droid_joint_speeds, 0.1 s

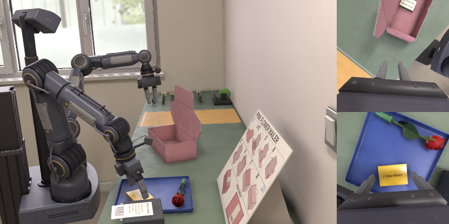R joints 40 -11 -4 121 -3 47 -57, 283 -418 40, 26 5 -96, 20 -98 0, 103. L joints 24 22 40 73 -23 88 -58, 495 246 183, 7 -20 -98, -94 -33 0, 30. Torso joints 400. Base. Camera 92 -1599 602, 24 94 -25, 96 -27 -5

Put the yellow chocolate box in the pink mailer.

[0.00, 0.12, -0.08, 0.05, 0.05, -0.13, -0.13, 0.09, 0.00, 0.00, 0.00, 0.00, 0.00, 0.00, 0.00, 0.73, 0.000, 0.000, 0.000, 0.00]
